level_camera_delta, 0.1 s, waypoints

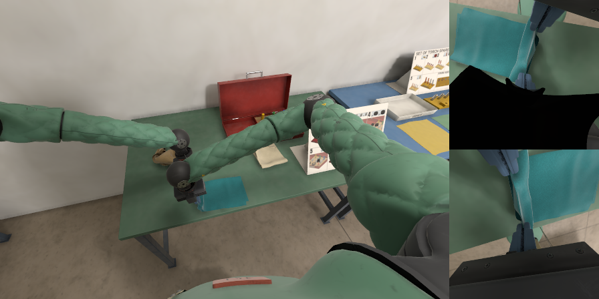R -111 722 345, 16 99 3, 96 -16 22, 3. L -133 719 446, 21 94 -25, -96 15 -23, 2. Base. Head -14 49. Camera 795, 0 76 65, 100 0 0

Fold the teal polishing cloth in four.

R548474509497497507498 L549474509499498505499 B500500500 E500499
